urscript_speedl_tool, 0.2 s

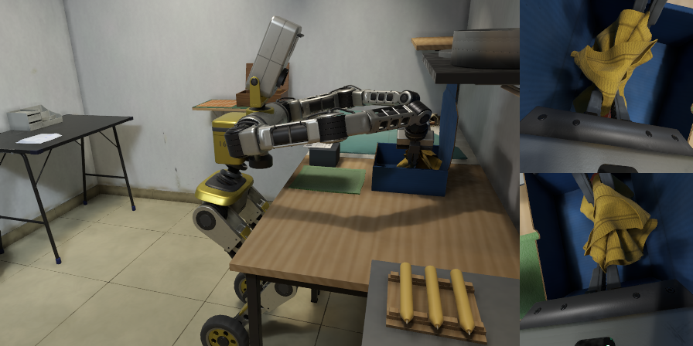R 506 448 1306, 16 88 45, 95 -1 -32, 4. L 557 455 1400, 4 87 -48, -96 17 22, 15. Base. Camera 1307, -1 34 94, 100 4 0

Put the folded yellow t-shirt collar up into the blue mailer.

speedl(in_tool([0.008, 0.001, -0.016, 0.01, 0.12, 0.06]), a=5) # right
rq_move(255) # right
speedl(in_tool([0.001, -0.021, 0.004, 0.30, -0.10, 0.02]), a=5) # left
rq_move(235) # left
set_base([0.000, 0.000, 0.00])
